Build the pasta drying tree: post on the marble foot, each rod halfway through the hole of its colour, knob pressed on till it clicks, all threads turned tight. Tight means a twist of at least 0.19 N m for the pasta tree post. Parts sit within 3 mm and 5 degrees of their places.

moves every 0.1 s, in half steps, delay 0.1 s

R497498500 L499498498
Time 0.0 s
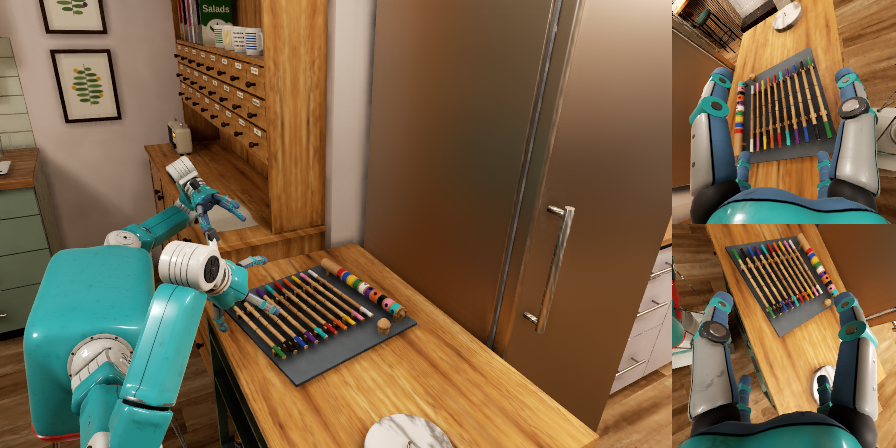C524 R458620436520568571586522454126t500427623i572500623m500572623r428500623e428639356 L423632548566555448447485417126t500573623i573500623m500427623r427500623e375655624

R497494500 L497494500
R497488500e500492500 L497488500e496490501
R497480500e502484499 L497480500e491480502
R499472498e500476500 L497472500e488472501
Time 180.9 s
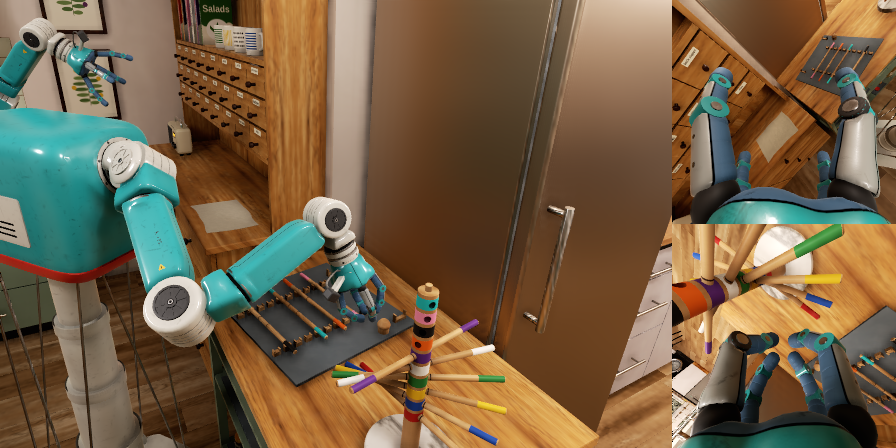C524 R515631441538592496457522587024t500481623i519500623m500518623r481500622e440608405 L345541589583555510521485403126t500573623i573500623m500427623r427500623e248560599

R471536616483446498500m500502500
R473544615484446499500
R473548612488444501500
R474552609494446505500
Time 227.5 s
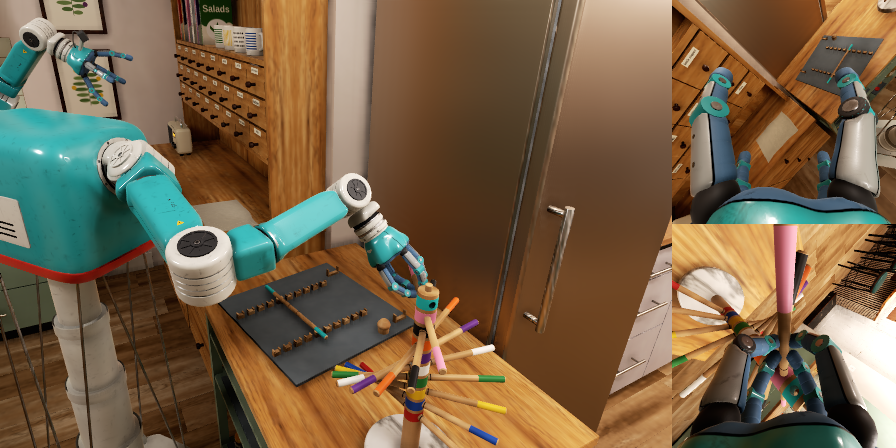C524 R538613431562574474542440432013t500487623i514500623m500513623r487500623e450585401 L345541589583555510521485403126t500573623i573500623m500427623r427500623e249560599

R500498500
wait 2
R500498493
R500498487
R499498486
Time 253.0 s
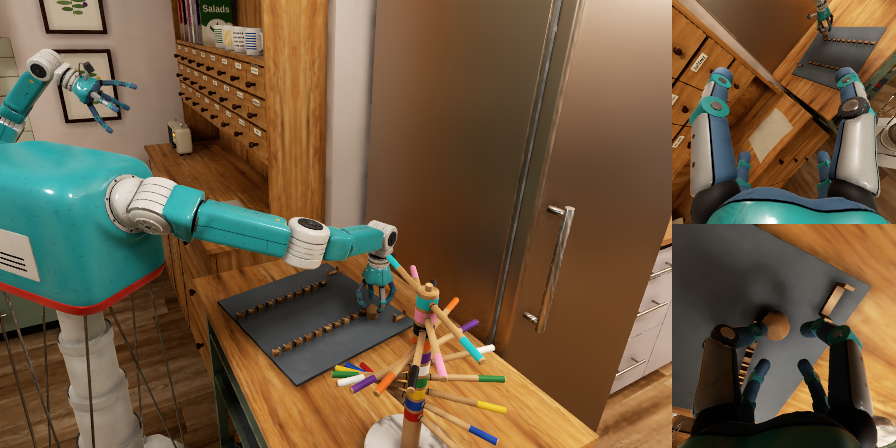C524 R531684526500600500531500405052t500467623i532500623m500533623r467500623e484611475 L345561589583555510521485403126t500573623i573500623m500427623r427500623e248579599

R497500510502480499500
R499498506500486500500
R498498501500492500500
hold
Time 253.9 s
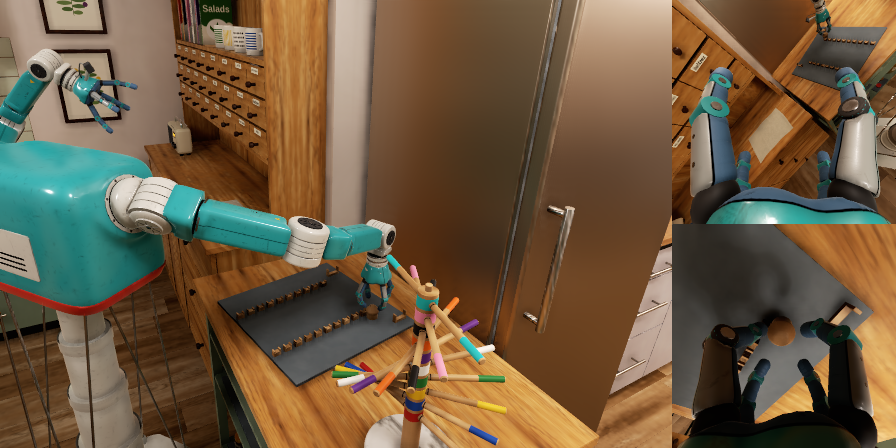C524 R531685528500600500544500410052t500467623i532500623m500533623r467500623e484611476 L345561589583555510521485403126t500573623i573500623m500427623r427500623e248579599

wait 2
R500504500
R500512500
R500522500
R500528500
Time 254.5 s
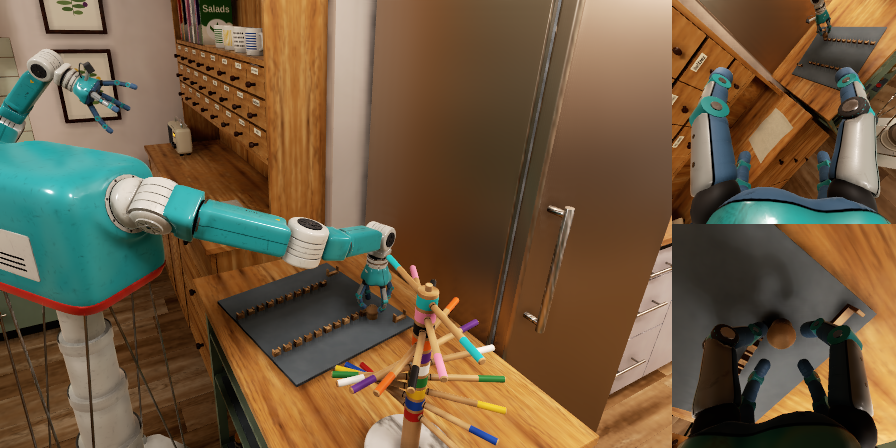C524 R531688528500600500544500410052t500467623i532500623m500533623r467500623e483613477 L345561589583555510521485403126t500573623i573500623m500427623r427500623e248579599

R500530500
R499528498
R499522498
R499516498
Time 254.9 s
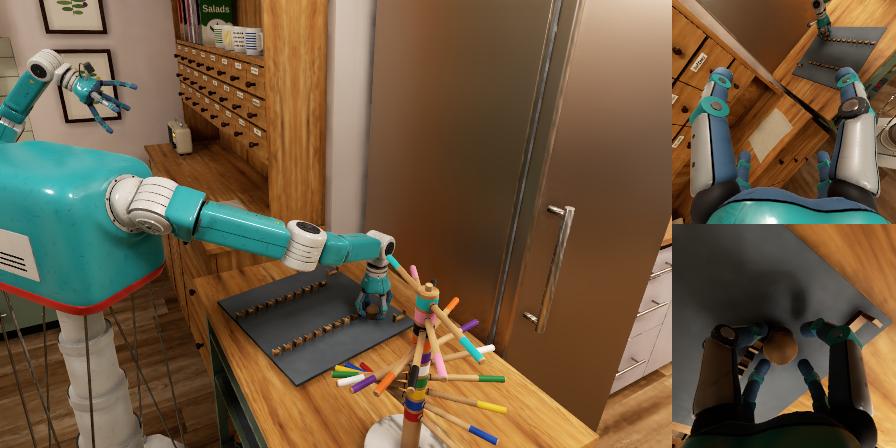C524 R531694528500600500544500410052t500467623i532500623m500533623r467500623e482616480 L345561589583555510521485403126t500573623i573500623m500427623r427500623e248579599

R500506500
R500500500
hold
R499498498
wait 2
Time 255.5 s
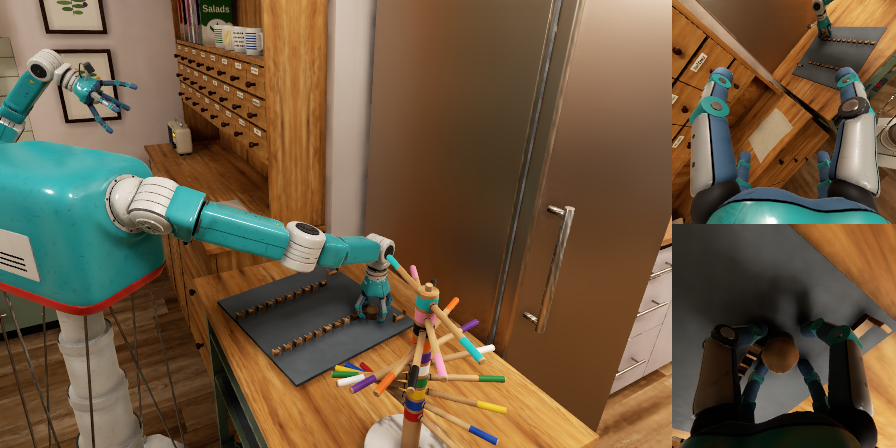C524 R531695528500600500544500410052t500467623i532500623m500533623r467500623e481617481 L345561589583555510521485403126t500573623i573500623m500427623r427500623e248579599

Rt500505500i495500500m500496500r505500500
hold
Rt500505500i495500500m500496500r505500500
Rt500505500i495500500m500496500r505500500
Rt500505500i495500500m500496500r505500500
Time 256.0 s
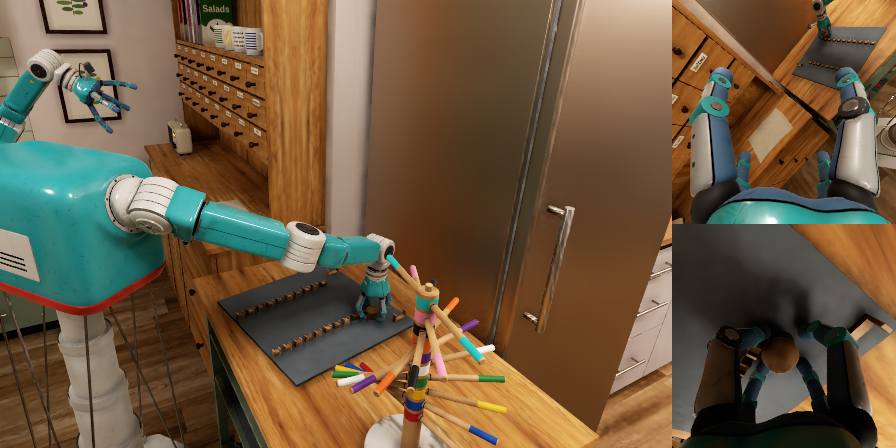C524 R531695528500600500544500410044t500472623i528500623m500530623r471500623e481617481 L345561589583555510521485403126t500573623i573500623m500427623r427500623e248579599

Rt500505500i495500500m500496500r505500500
Rt500505500i495500500m500496500r505500500
Rt500505500i495500500m500496500r505500500
Rt500505500i495500500m500496500r505500500
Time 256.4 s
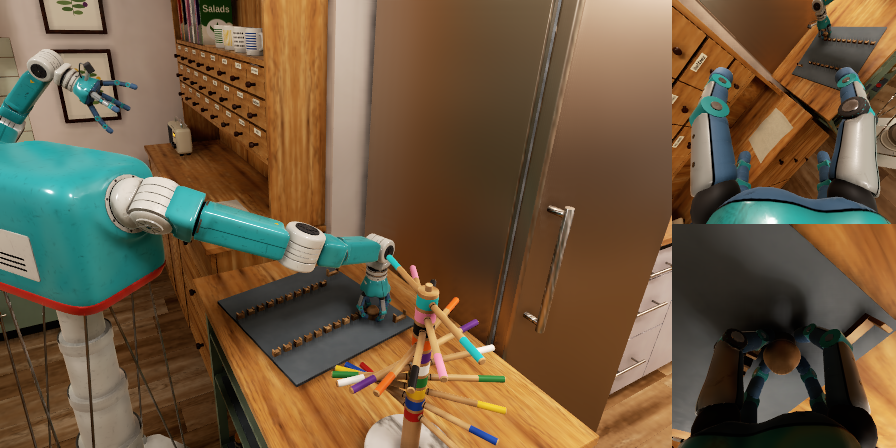C524 R531695528500600500544500410034t500478623i523500623m500525623r477500623e481617481 L345561589583555510521485403126t500573623i573500623m500427623r427500623e248579599

Rt500505500i495500500m500496500r505500500
Ri499500500m500496500r501500500
Rt500504498i494500497m500495498r506500497
Rt500510495i485500493m500486494r515500493
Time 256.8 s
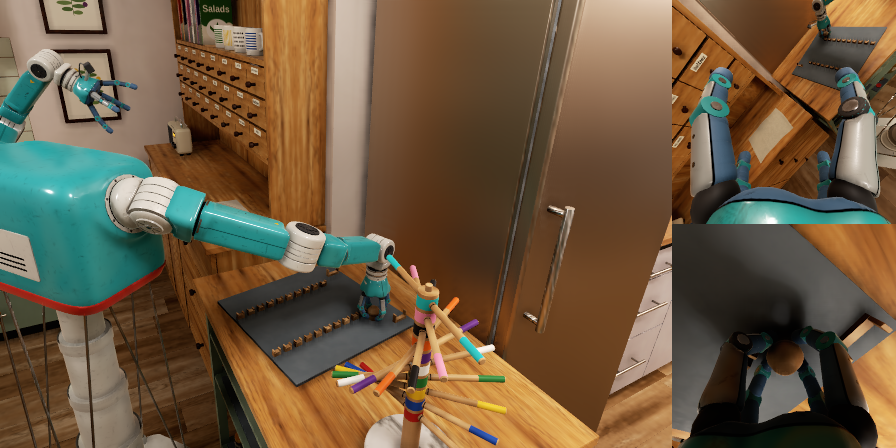C524 R531695528500600500544500410027t500482624i520500624m500523624r479500624e481617481 L345561589583555510521485403126t500573623i573500623m500427623r427500623e248579599

Rt500515492i477500488m500479489r523500488
Rt500516491i477500487m500478488r523500487
hold
Rt500515492m500479489r522500488
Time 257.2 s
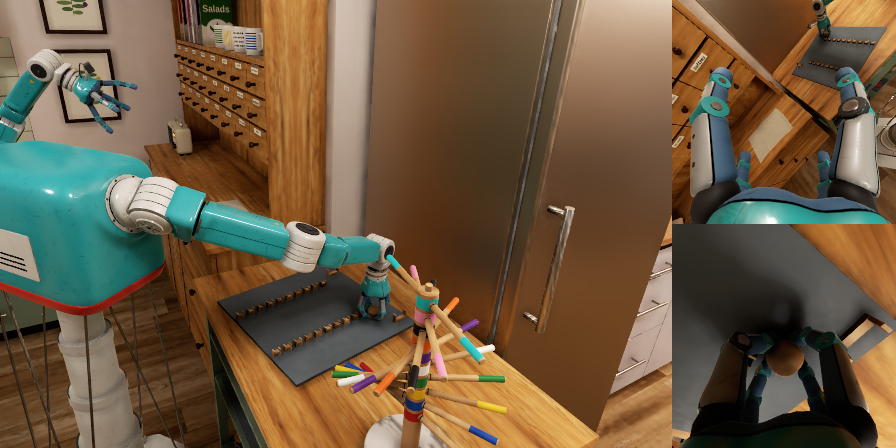C524 R531695528500600500544500410024t500483623i519500623m500521622r481500623e481617481 L345561589583555510521485403126t500573623i573500623m500427623r427500623e248579599

Rt500514492i478500488
hold
R499494498 L499494498
R499484498e501484502 L499484498e499486498
R500468500e501466504 L499470498e499472498
R502454499e502452503 L499456498e499460498
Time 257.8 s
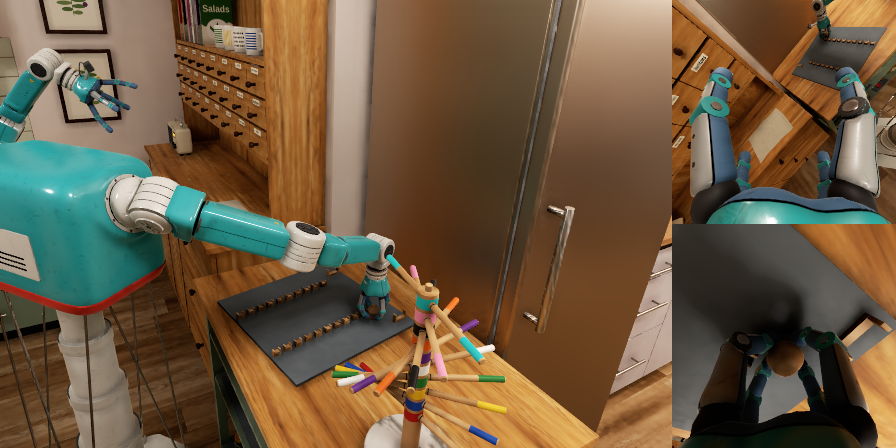C524 R531693528500600500544500410024t500483623i518500623m500521622r481500623e482613481 L345558589583555510521485403126t500573623i573500623m500427623r427500623e248576599

R499446498e503448498 L499448498e503454500
R499444498e503446498 L500446497e503452500
R499450498e503448500 L500450497e500454500
R499456498e501454502 L499454498e499458498
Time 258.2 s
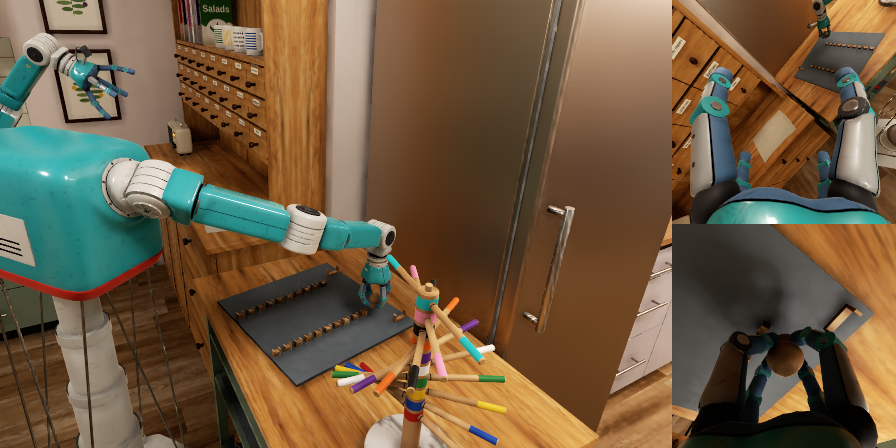C524 R531682528500600500544500410024t500483623i518500623m500521622r481500623e482601481 L345548589583555510521485403126t500573623i573500623m500427623r427500623e249566599

R499456498e501456502 L499454498e500458500
R499456498e500456503 L499456498e499460498
R500454500e500454503 L499454498e499458498
R499454498e501454502 L499454498e499458498
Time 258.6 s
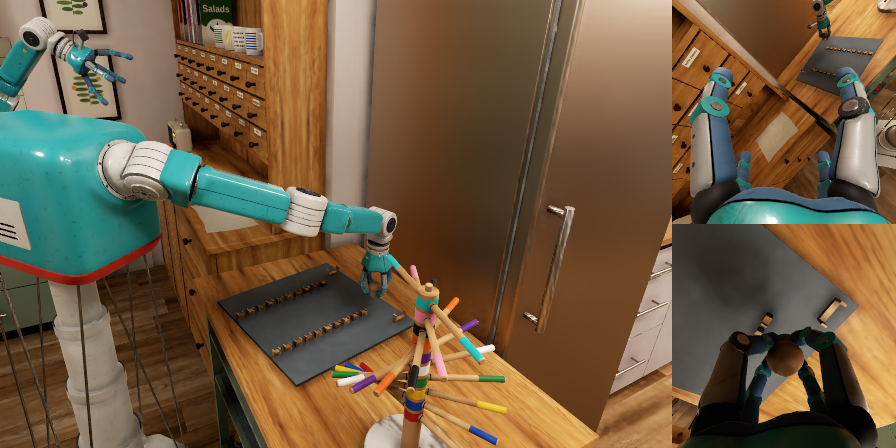C524 R531673528500600500544500410024t500483623i518500623m500521622r481500623e482592481 L345538589583555510521485403126t500573623i573500623m500427623r427500623e249556599

R499454498e501454502 L499456498e499458498
R499460498e499458506 L499462498e497462500
R499470498e497466510 L499472498e494470499
Re498482507 L499484498e496484498
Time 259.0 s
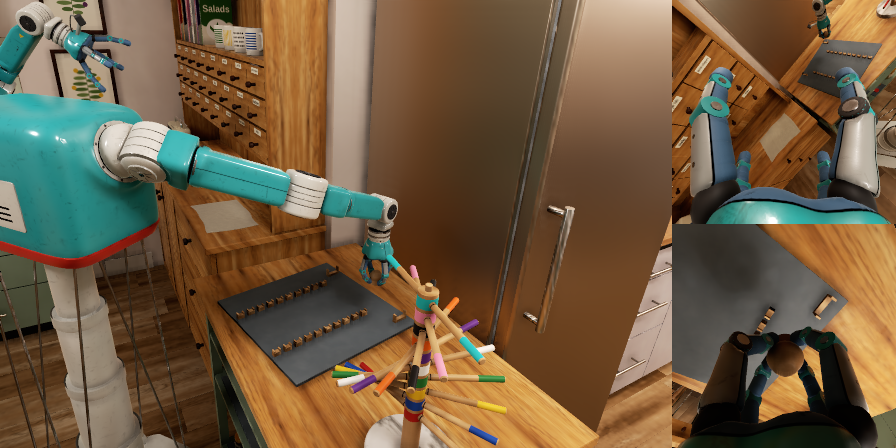C524 R531664528500600500544500410024t500483623i518500623m500521622r481500623e482582482 L345530589583555510521485403126t500573623i573500623m500427623r427500623e248548599

R499496498
hold
L500496497
hold
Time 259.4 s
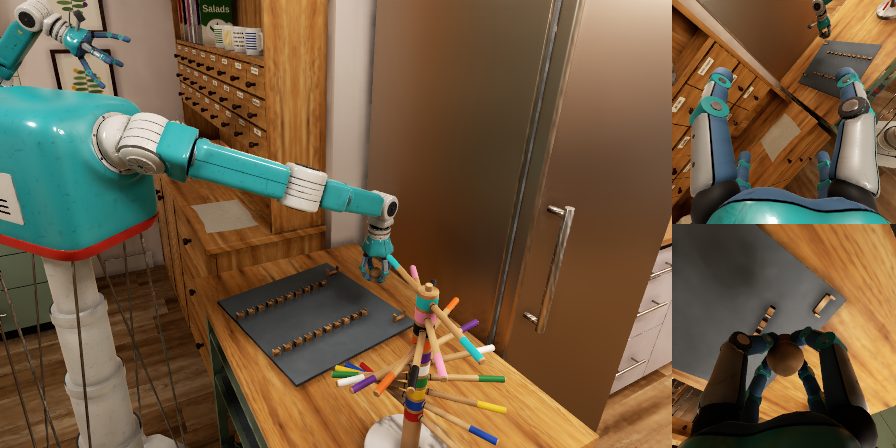C524 R531664528500600500544500410024t500483623i518500623m500521622r481500623e482582482 L345529589583555510521485403126t500573623i573500623m500427623r427500623e248548599

hold
R502490496500502500500
R504482492500504500500
R514466482500510500500
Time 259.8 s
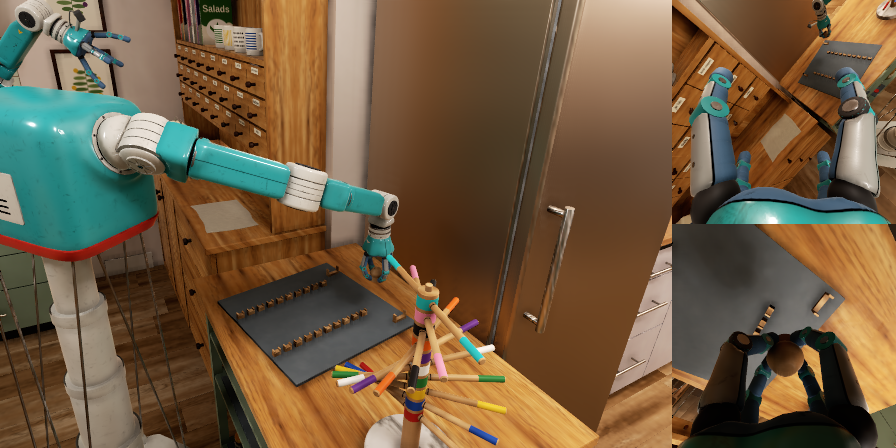C524 R531662528500600500543500410024t500483623i518500623m500521622r481500623e483581481 L345529589583555510521485403126t500573623i573500623m500427623r427500623e248548599

R523452468500514500500
R534438455500522500500
R541430445500528500500
R544426438501530502500
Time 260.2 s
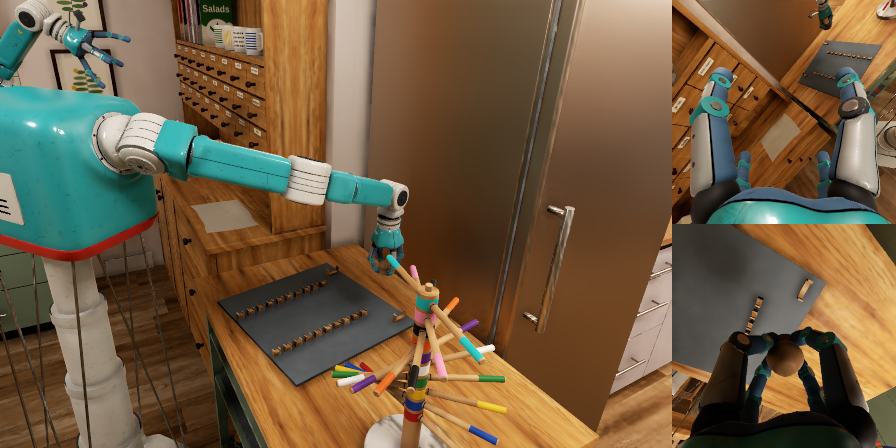C524 R538650519500600500528500404024t500483623i518500623m500521622r481500623e485574475 L345529589583555510521485403126t500573623i573500623m500427623r427500623e248547599

R544426435501530502500
R546426434500532500500
R544426432500534500500
R540426430498534501500
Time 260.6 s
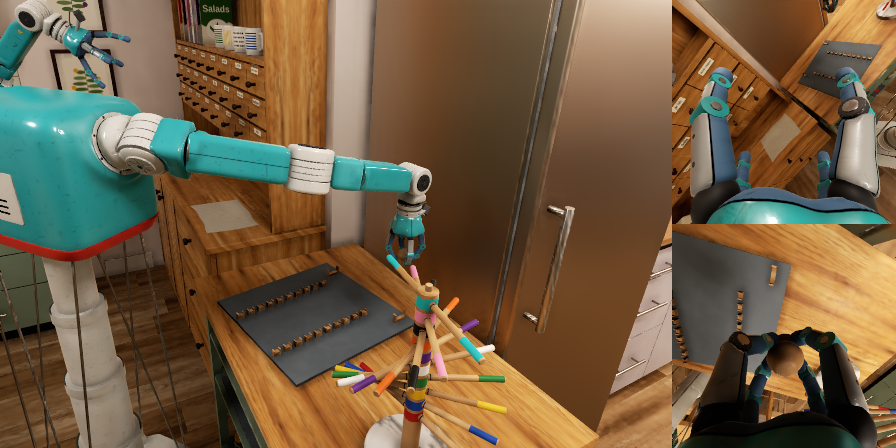C524 R547637506500600500507501400024t500483623i518500623m500521622r481500623e486568470 L345529589583555510521485403126t500573623i573500623m500427623r427500623e248548599

R538428430498534501500
R535428427500534500500
R531428425500536500500
R526430421500538500500
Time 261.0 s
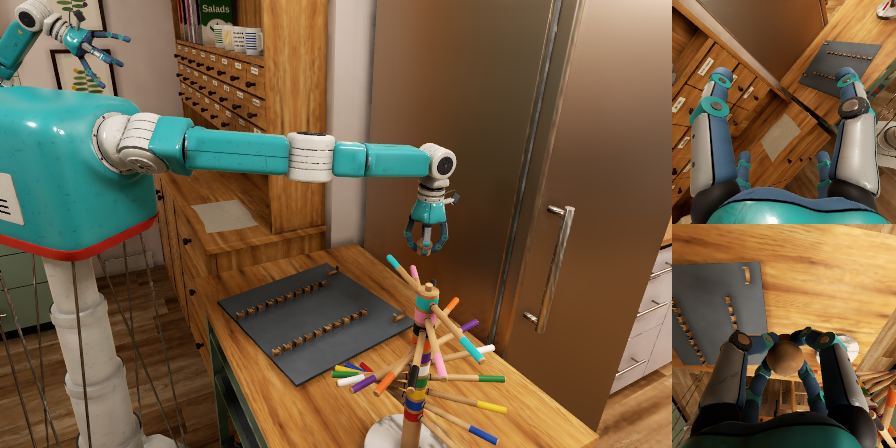C524 R556619489500600500477500403024t500483623i518500623m500521622r481500623e487559467 L345529589583555510521485403126t500573623i573500623m500427623r427500623e248547599

R522432419500538500500
R516438421500536500500
R507446425498534501500e501480514
R500448423498536501500e499478481
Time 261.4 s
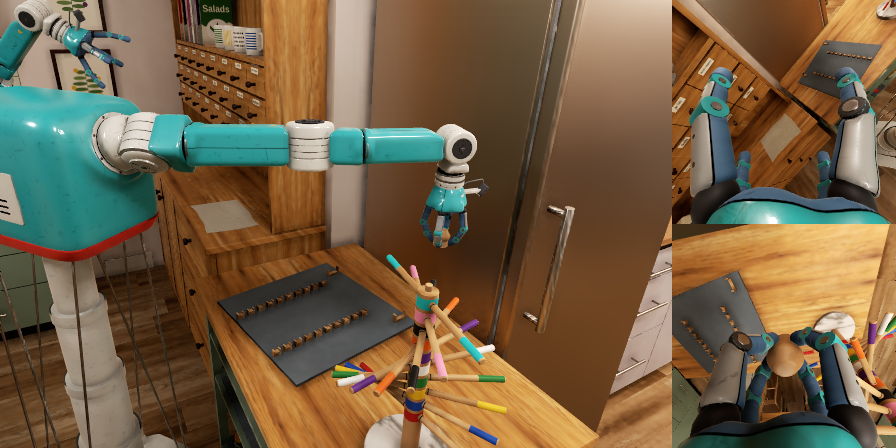C524 R560606472500600500451500413024t500483623i518500623m500521622r481500623e487554469 L345529589583555510521485403126t500573623i573500623m500427623r427500623e248548599

R495446416498540501500e498476454
R490446406500542500500e494472448
R486454404500542500500e488474434
R480460405500542500500e480466415
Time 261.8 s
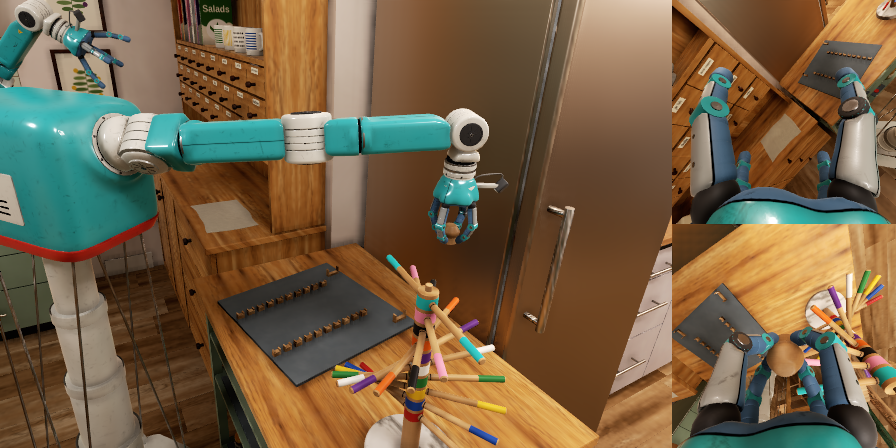C524 R558597455500600500429500429024t500483623i518500623m500521622r481500623e486550461 L345529589583555510521485403126t500573623i573500623m500427623r427500623e248548599

R473466413500540500500e473454413
R465472416500538500500e468442427
R460478415500540500500e465432446
R458484414501540502500e467438465
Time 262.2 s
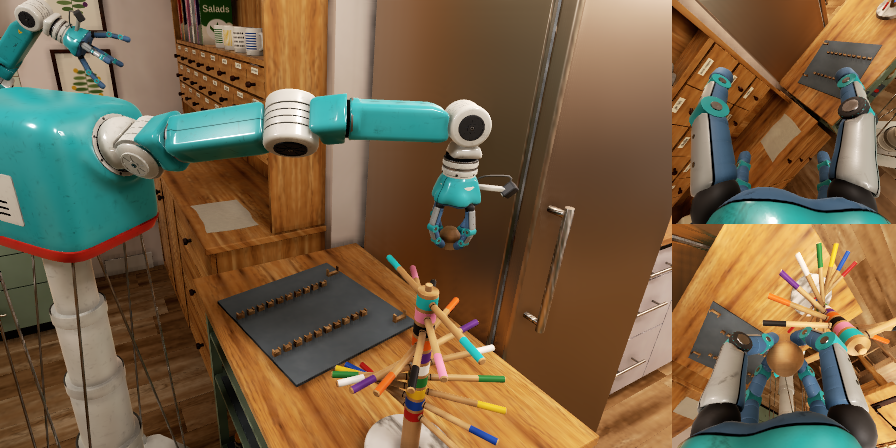C524 R551590433500600499410500457024t500483622i518500623m500521622r481500623e478536441 L345529589583555510521485403126t500573623i573500623m500427623r427500623e248548599

R458492417501538502500
R459500421500536500500
R465506436502530499500
R475510453502522499500
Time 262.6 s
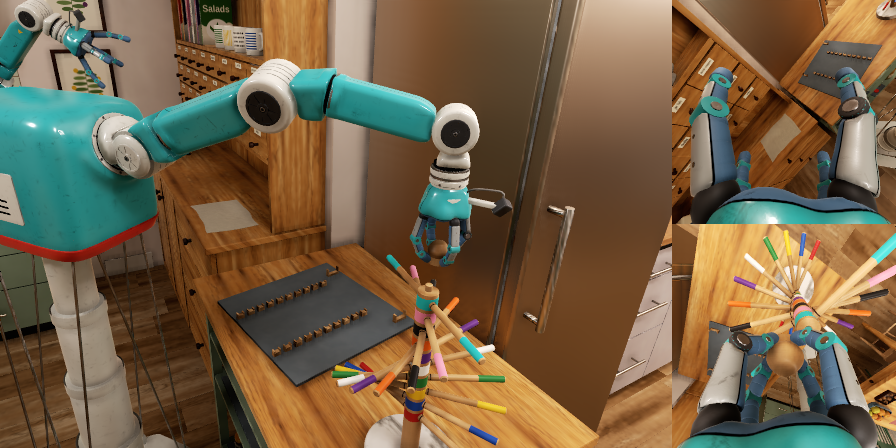C524 R542590416500600500402500483024t500483622i518500623m500521622r481500623e473526438 L345529589583555510521485403126t500573623i573500623m500427623r427500623e248548599

R487512475
R496508491500504503500
R499504498
R500502500500500500500
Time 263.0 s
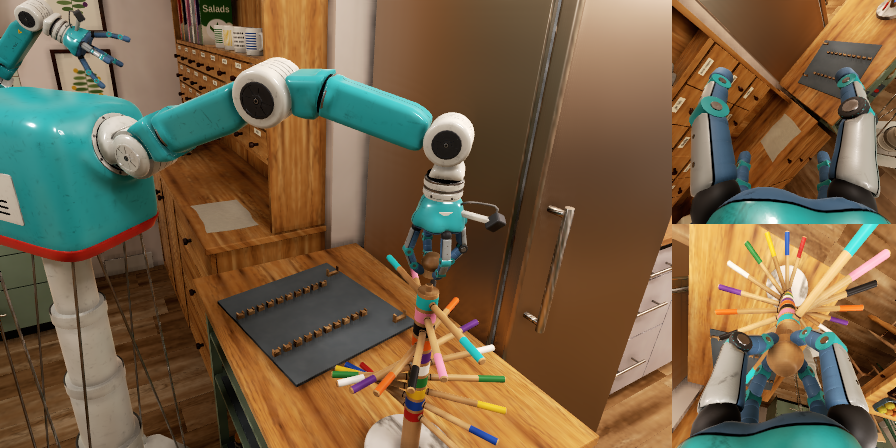C524 R540592413499600500401499488024t500483622i518500623m500521622r481500623e473526437 L345529589583555510521485403126t500573623i573500623m500427623r427500623e248548599

hold
hold
hold
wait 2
R499502496
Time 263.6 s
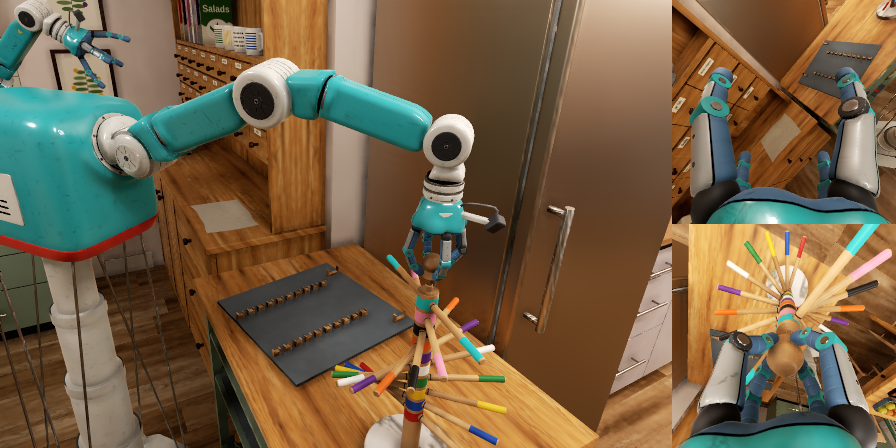C524 R540592413500600500401500488024t500483622i518500623m500521622r481500623e473526437 L345529589583555510521485403126t500573623i573500623m500427623r427500623e248548599

R498508491t500514493i478501488m500478488r522501488
R498512491i478501488r522501488
R498512494i478501488r522501489
R496510498i478501488r522501489
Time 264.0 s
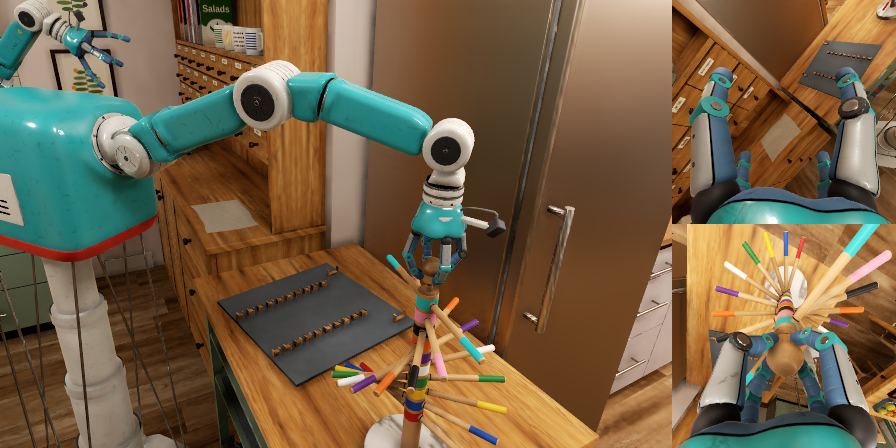C524 R540594412500600500401500488024t500483623i518500623m500521622r481500623e473527437 L345529589583555510521485403126t500573623i573500623m500427623r427500623e248548599

R497508500i478501488r522501489
R497510500i478501488r522501488
R499512498i478501488r522501488
Ri478501488r522501488
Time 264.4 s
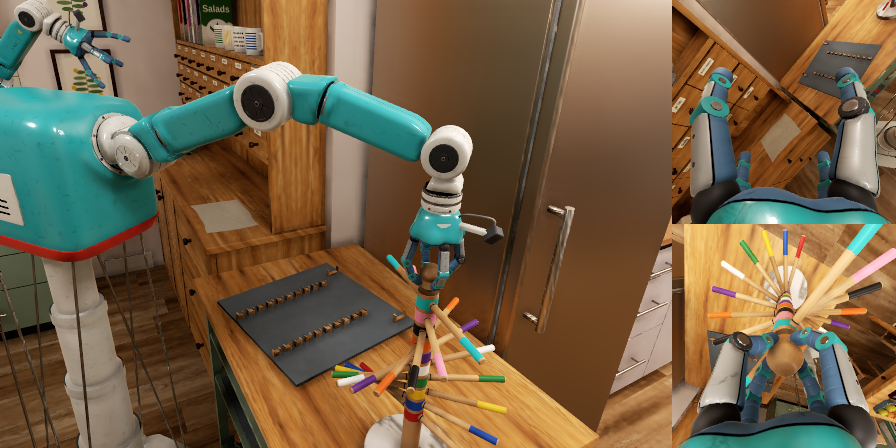C524 R539597412500600500401500488024t500483623i518500623m500521622r481500623e474528437 L345529589583555510521485403126t500573623i573500623m500427623r427500623e248548599

Ri478501488r522501488 L499498498
Ri478501488r522501488
Ri478501488r522501488
Rt500518489i473501483m500473484r527501483
R500504497t500528479i461501467m500461468r540501467
R499510498t500534472i456501455m500456457r545501455
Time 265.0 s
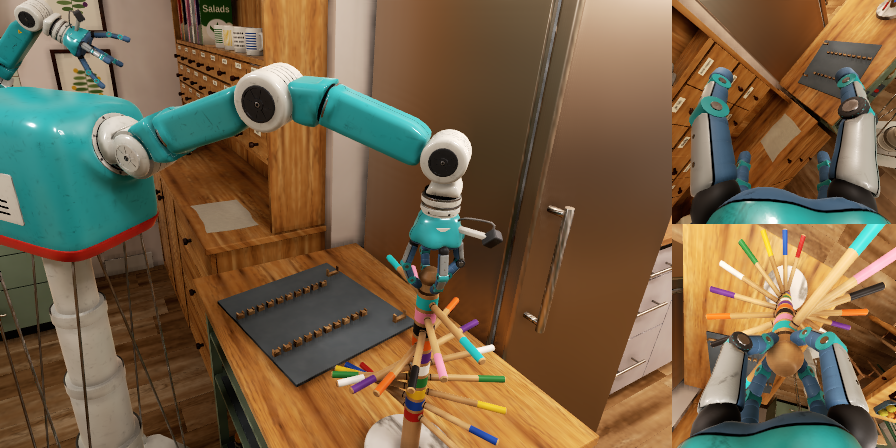C524 R540598412500600500401500488024t500483623i518500623m500521622r481500623e474528437 L345529589583555510521485403126t500573623i573500623m500427623r427500623e248548599

R499516498i456501454m500456456r545501454
R499518498t500533472i456501456r544501455
R499526498501500502500i456501456m500456457
R502534499i456501456m500456458r544501455
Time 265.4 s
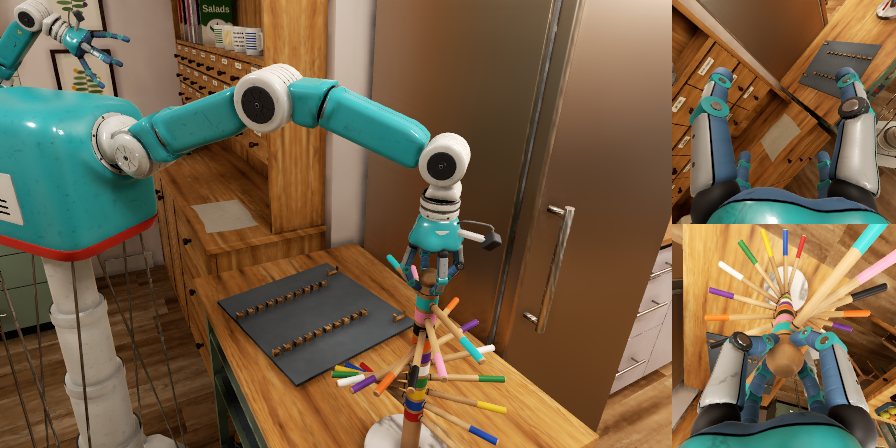C524 R539599412501600500401501488022t500484622i517500621m500520621r482500622e474529437 L344529589583554510521485404126t500573623i573500623m500427623r427500623e248548599

R500538497
R499542498
R500544497
hold
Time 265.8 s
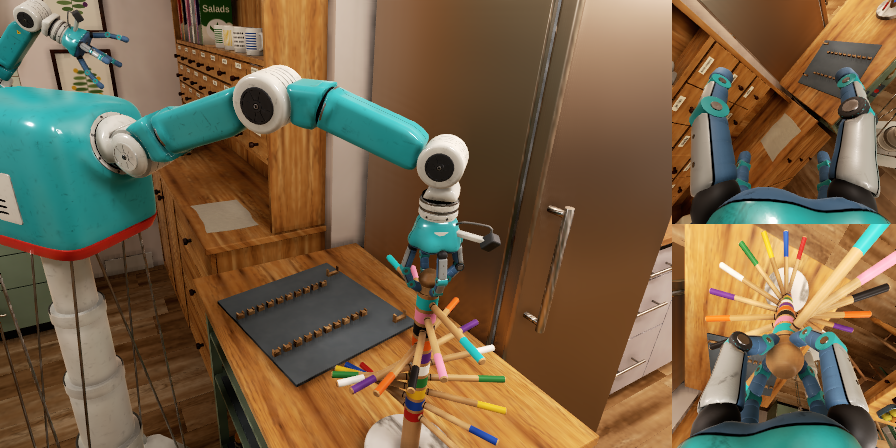C524 R540599412502600500401502488022t500485622i517500621m500520621r482500622e474529437 L344529589583554510521485404126t500573623i573500623m500427623r427500623e248548599

hold
R500534497t500533472m500456460
R500526497
R500516497
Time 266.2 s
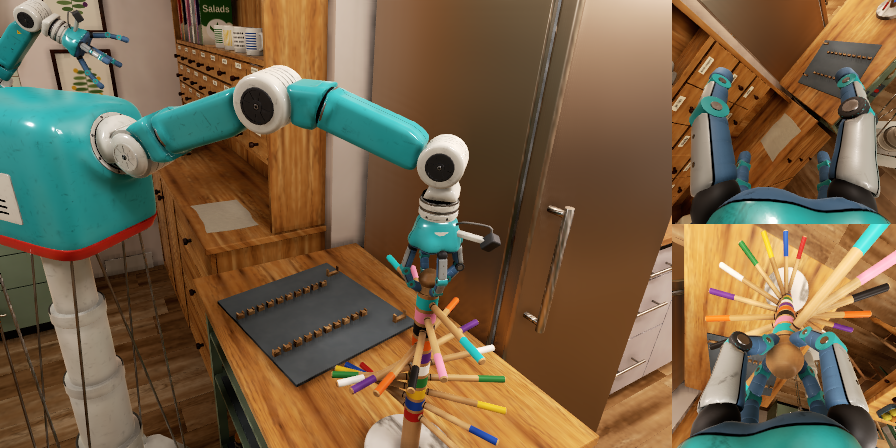C524 R540599412501600500401501488022t500485622i517500621m500520621r482500622e474529437 L344529589583554510521485404126t500573623i573500623m500427623r427500623e248548599

R499506498
R499498498
R499490498
R499490498
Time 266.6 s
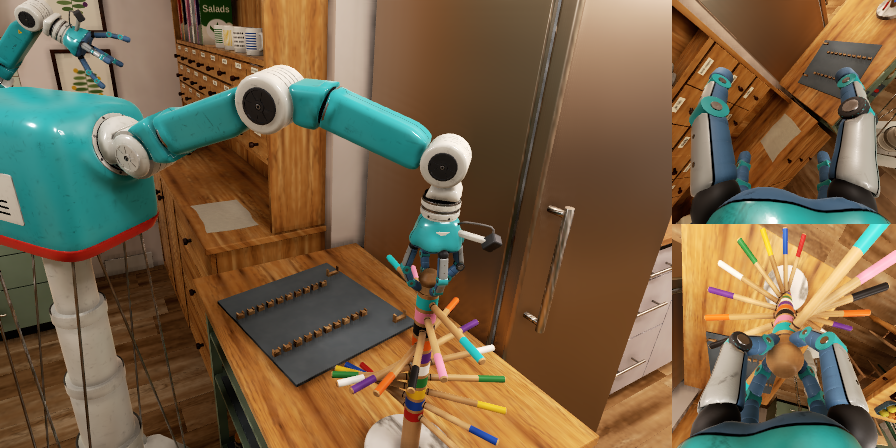C524 R540599412500600500401500488022t500485622i517500621m500520621r482500622e474529437 L345529589583555510521485403126t500573623i573500623m500427623r427500623e248548599

Rm500456458
R499490498
hold
Rt500527480i463500470m500462471r538500469
Rt500510495i484500493m500484493r516500493
Rt500499500i500500501m500500501r500500501
Rt500498500i502500500m500502500r499500500
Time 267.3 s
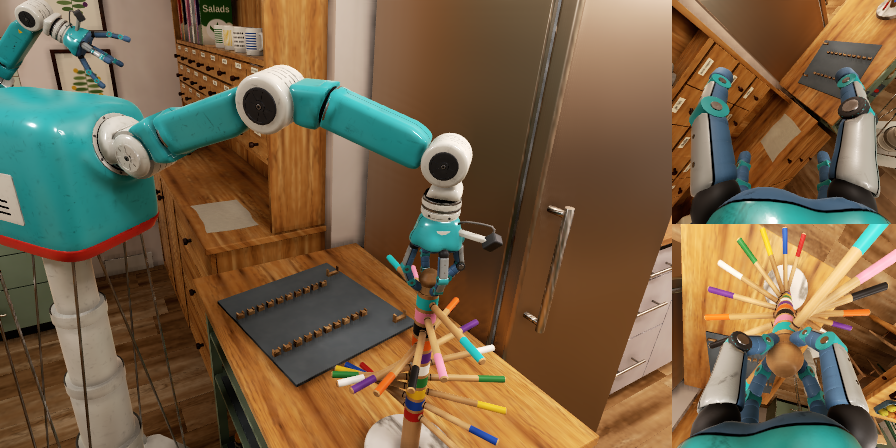C524 R540599412499600500401500488024t500484622i518500622m500521622r481500623e474528437 L345529589583555510521485403126t500573623i573500623m500427623r427500623e248548599

Rt500497499i503500499m500502499r498500499
Rt500497499i503500499m500503499r498500498
Rt500486500i513500500m500512500r488500499
Rt500484501i514500501m500516500r485500499
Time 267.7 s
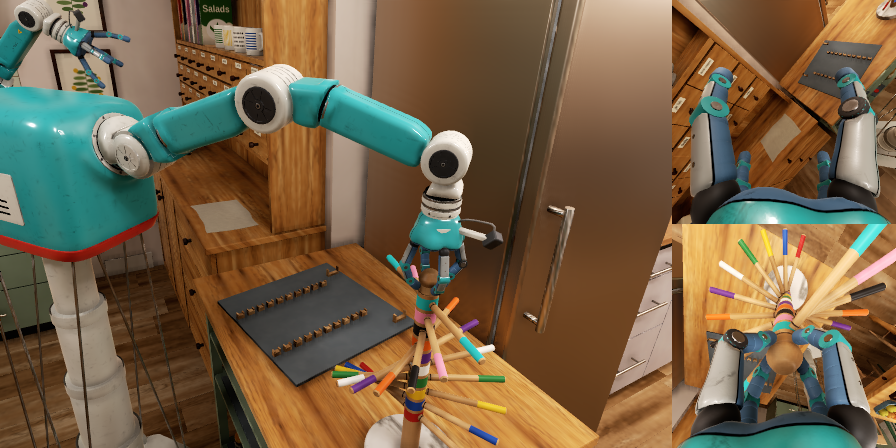C524 R540598412500600500401500488036t500477622i523500622m500526622r476500623e474528437 L345529589583555510521485403126t500573623i573500623m500427623r427500623e248548599

Rt500488501i511500501m500511501r487500500
Rm500503501r494500501
Rr499500500
Rm500498500r501500500
Ri501500500
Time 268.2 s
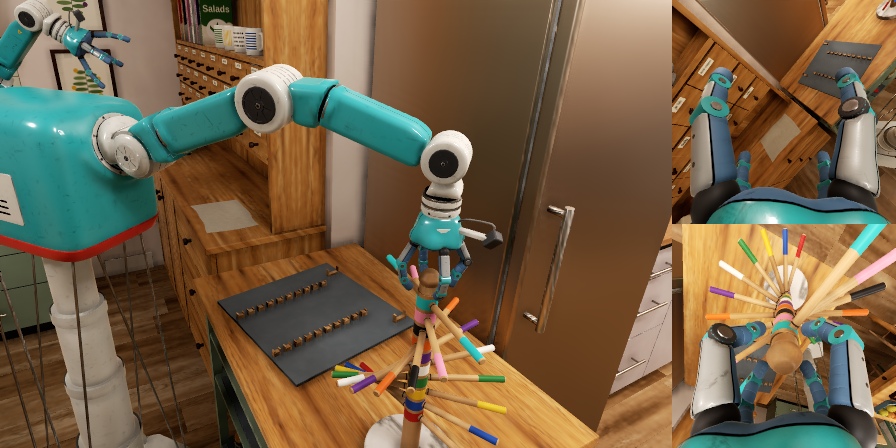C524 R540598412500600500401500488057t500465623i534500623m500536623r464500623e474528437 L345529589583555510521485403126t500573623i573500623m500427623r427500623e248548599

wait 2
R499490498
R500480500
R500464500
R500452503
